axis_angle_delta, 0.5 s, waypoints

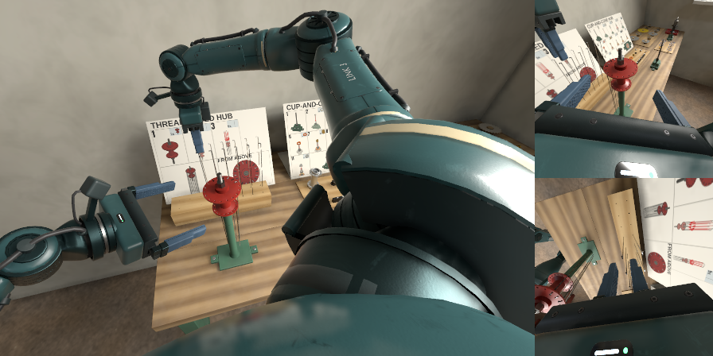R 526 -390 296, 0 0 -100, 77 -64 0, 22. L 373 -209 314, -17 -92 -34, -94 25 -21, 110. Base. Head -55 43. Camera 77 -68 658, 42 -60 -68, -82 -57 0

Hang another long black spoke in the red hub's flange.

right position: 0.0 0.0 -0.2; rotation: -0.82 -0.57 0.00 0.5
left position: 0.0 0.0 0.0
base: 0.0 0.0 0.0
head: 0.1 0.0
